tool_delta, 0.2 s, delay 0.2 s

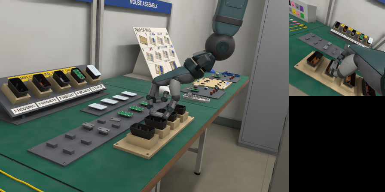R 59 239 690, -18 94 -29, -88 -2 48, 16, tips 14 25 125, 15 68 125, 6 45 64. Base. Camera 310, 2 28 96, 100 -8 0

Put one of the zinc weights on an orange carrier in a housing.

R499501506501500500485t501506499i501494499m500500500 B500500500
